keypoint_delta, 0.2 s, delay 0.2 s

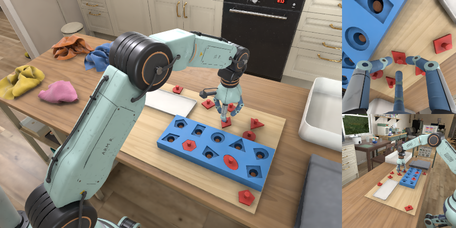R 153 661 630, 0 100 0, 38 0 93, 35, tips 0 -25 146, 22 13 147, -23 13 147. Base. Camera 1526, -6 71 70, 100 8 0

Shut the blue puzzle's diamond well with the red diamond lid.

R505503503498499496501499505t500500500i501500500m500500500 B500500500
